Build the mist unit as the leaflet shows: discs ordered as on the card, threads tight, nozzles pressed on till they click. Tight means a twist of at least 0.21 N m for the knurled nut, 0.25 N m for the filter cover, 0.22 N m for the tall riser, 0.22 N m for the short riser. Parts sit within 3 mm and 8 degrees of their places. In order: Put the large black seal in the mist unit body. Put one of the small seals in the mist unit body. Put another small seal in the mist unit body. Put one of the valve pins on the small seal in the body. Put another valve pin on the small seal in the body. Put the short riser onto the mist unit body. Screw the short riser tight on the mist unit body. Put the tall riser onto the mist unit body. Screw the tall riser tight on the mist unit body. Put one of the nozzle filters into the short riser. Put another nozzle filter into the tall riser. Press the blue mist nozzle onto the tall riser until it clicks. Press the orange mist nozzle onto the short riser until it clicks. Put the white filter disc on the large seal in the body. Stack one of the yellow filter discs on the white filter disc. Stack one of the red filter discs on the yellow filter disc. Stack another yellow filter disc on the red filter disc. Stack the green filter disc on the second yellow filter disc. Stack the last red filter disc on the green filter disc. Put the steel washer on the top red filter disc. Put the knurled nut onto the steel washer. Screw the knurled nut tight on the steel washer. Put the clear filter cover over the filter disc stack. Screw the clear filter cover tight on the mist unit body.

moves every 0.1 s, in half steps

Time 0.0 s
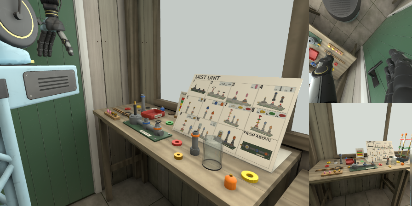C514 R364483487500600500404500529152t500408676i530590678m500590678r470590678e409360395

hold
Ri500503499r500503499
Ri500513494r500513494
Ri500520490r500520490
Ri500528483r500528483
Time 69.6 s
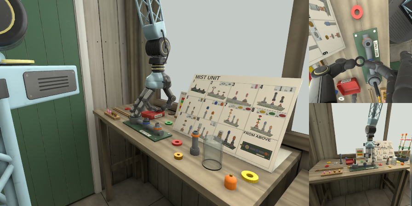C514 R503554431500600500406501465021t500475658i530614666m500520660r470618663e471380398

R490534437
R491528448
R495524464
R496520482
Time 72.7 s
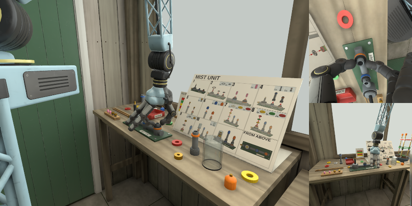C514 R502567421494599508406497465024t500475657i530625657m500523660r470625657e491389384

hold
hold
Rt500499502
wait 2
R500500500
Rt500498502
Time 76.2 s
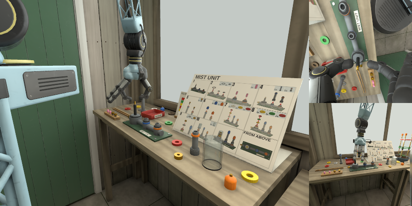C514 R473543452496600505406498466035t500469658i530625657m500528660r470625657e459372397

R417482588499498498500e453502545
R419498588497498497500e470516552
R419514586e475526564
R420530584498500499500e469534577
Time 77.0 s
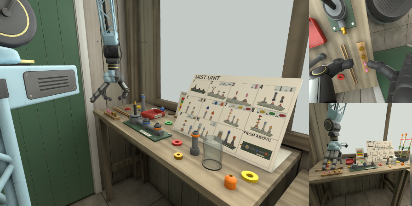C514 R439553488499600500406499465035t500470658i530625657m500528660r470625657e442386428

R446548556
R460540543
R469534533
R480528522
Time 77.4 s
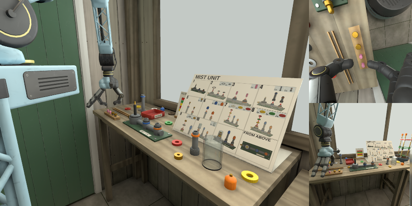C514 R429562499500600500406500465035t500470658i530625657m500528660r470625657e436395439

R492524508
R500514500
hold
R500500500
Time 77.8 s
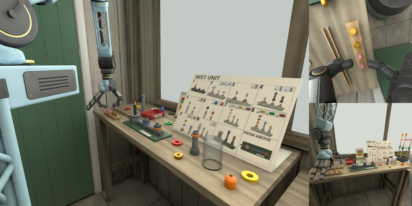C514 R428566500500600500406500465035t500470658i530625657m500528660r470625657e435398441

hold
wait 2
R503506497499498498500t500502500m500498500
R505516495t500505500m500495500
R503520495
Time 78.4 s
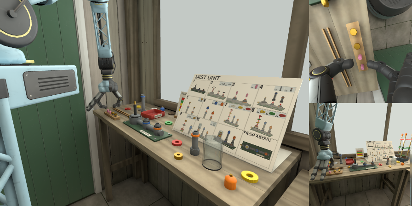C514 R429567499501600500407500464032t500471658i530625657m500526660r470625657e435399442

R503520497t500504500m500495500
R501520498t500503500
R498520499t500498500m500499500
R498518499t500501498i500498501m500495498r500497502
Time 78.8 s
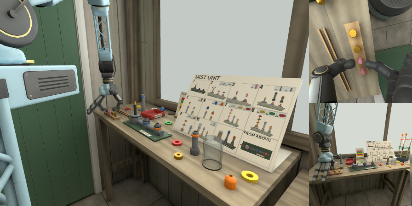C514 R429572499501600500407500464024t500474658i530625657m500522660r470625657e435402445

R500514500t500500499i500500499m500500501r500499500
Ri500501499m500499500
Rt500502501m500502501r500502498
R501500498
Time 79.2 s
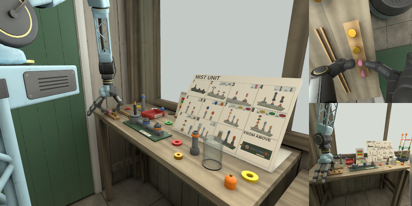C514 R429574499501600500407500464022t500475657i530625656m500520660r470624657e435403446

Rr500501500
Rt500502500m500498500
R500500500t500505500m500495500
hold
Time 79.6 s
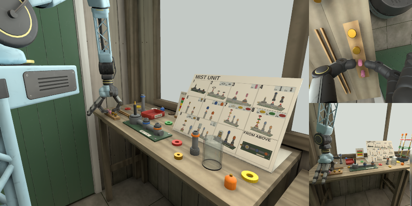C514 R429574499501600500407501464019t500477658i530625657m500519660r470625657e435403446

Rt500504500m500495500
Rt500504500m500495500
Rm500495500
Rt500501500m500498500
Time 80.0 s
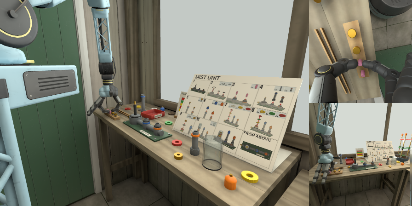C514 R429574499501600500407501464009t500482658i530625657m500514661r470625657e435403446

Rt500500499i500498501m500498498
Rt500502498i500495505m500495497r500496503
Rt500504497i500493506m500493495r500492507
Ri500492506m500494497
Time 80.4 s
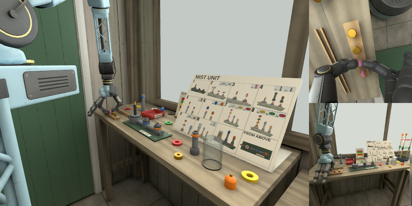C514 R429574499501600500407501464008t500482657i530620661m500513659r470620661e435403446

Rt500504498i500492506m500493497r500492506
Ri500492506r500492506
Ri500492505r500492506
Rt500504498i500492505r500492505
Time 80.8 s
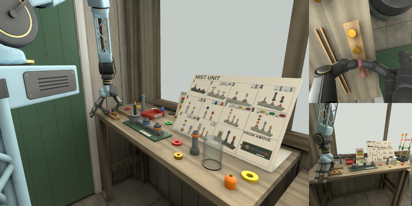C514 R429574499501600500407501464007t500482657i530609669m500513659r470611668e435403446

R500498500i500492505
R500484500i500492505r500497502
R504470499i500492505r500495503
R519456497
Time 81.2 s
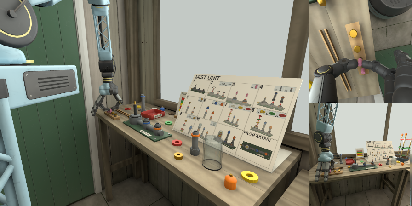C514 R430569499501600500407501464007t500482657i530600674m500513659r470604672e435401444

R540448496i500496502r500497501
R570440494r500498501
R593434493r500498501
R602430490i500498500r500496502e555464440
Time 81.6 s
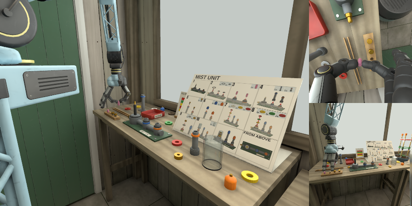C514 R446556497501600500407501464007t500482657i530597676m500513659r470601674e444393434

R605430486e551464439
R603434478i500498501e549466439
R603442463e545468438
R598458441r500498501e542472435
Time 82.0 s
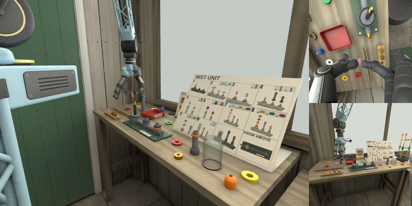C514 R468542491501600500407501464007t500482657i530595676m500513659r470598675e455385420

R590472424e540472436
R582490408e535476439
R571502397e532478442
R558514391e529484446
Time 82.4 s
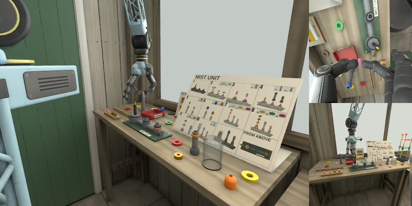C514 R485541470501600500407501464007t500482657i530595677m500513659r470597676e463380406

R548522389e527488451
R543530385e526492455
R540532387e528494458
R535532389e529498460
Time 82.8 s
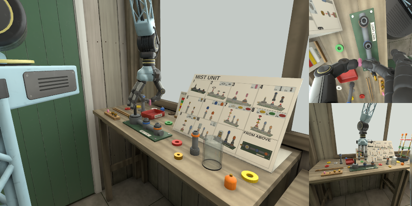C514 R494548445501600500407501464007t500482657i530595677m500513659r470597676e469378396

R534530395e529500462
R530526409e526502465
R525522422e524504471
R519518437e520504478
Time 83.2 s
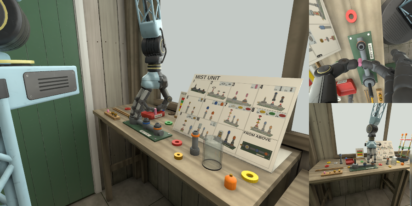C514 R500553426501600500407501464007t500482657i530595677m500513659r470597676e475378388

R515514452e517504484
R510516471e511508497
R505516489e508510508
R501510498e504506509
